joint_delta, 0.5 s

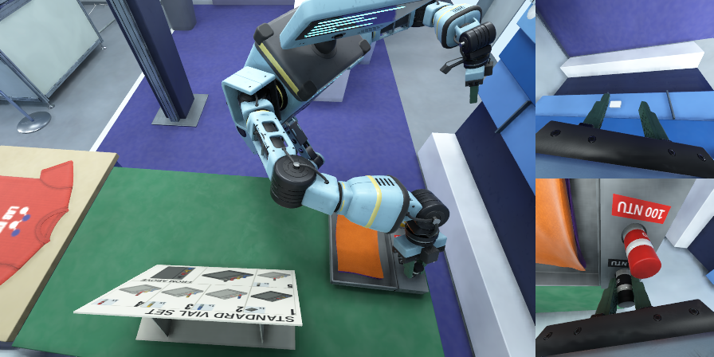R joints 132 34 -106 74 74 -73 75, 706 -297 59, 40 -23 -89, 51 86 0, 24. L joints 142 68 -99 110 -104 81 -122, 563 393 148, 46 12 -88, -26 97 0, 52. Torso joints 331. Base. Camera 553 -662 760, -41 38 -83, 72 69 -4

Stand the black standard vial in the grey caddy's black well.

R499500500500499501501528 B500500500
